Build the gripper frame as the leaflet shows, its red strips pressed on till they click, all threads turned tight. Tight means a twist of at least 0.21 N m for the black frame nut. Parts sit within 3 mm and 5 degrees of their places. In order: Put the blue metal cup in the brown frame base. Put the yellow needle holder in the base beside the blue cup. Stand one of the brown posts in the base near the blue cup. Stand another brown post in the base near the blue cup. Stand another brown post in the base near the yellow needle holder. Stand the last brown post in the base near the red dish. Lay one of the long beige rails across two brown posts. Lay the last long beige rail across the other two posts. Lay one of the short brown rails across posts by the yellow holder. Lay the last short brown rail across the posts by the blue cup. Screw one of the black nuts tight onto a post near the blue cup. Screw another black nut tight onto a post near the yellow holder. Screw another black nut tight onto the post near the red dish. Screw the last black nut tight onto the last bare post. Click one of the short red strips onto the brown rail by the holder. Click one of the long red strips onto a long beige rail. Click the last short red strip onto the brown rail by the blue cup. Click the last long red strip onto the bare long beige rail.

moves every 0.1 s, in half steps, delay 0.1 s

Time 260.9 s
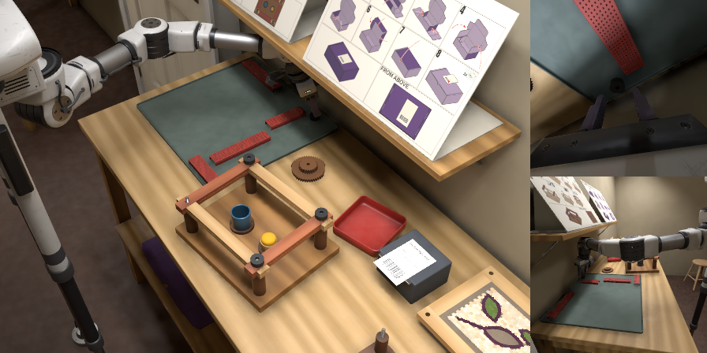C545 R521794608531595506481500598046e413734611

hold
hold
R499518498
R499532498
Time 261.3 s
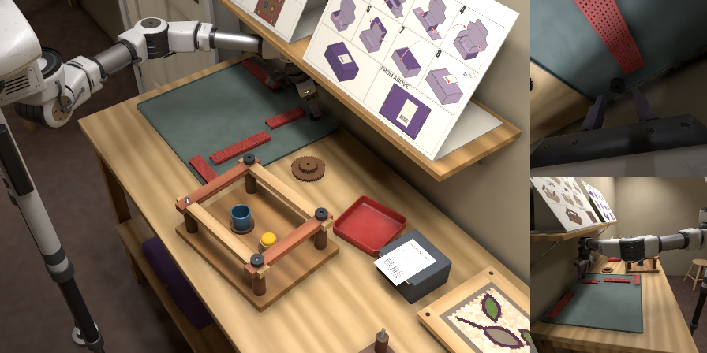C545 R521794607531595507481499598046e413734611

R499536498
R499528498
R499516498
R500506500
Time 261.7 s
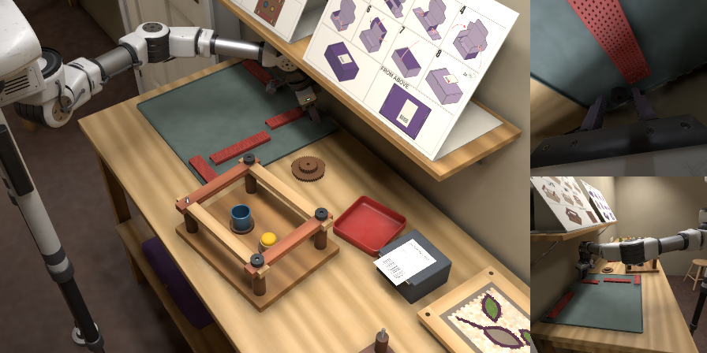C545 R521801607531595507481499598046e413737611

hold
hold
R500500500500500500470
hold
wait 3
